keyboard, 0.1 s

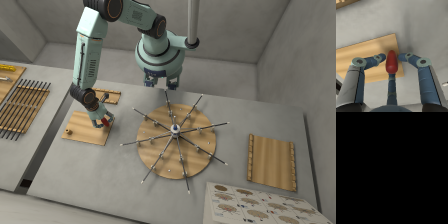R -380 869 425, 0 100 -1, 56 -1 -83, 33, tips 0 -24 146, 22 13 146, -21 12 146. Base. Camera 929, -5 88 47, 100 5 0

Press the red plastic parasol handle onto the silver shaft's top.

> x8 thumb 0 1 0 index -1 -1 0 middle 1 -1 0
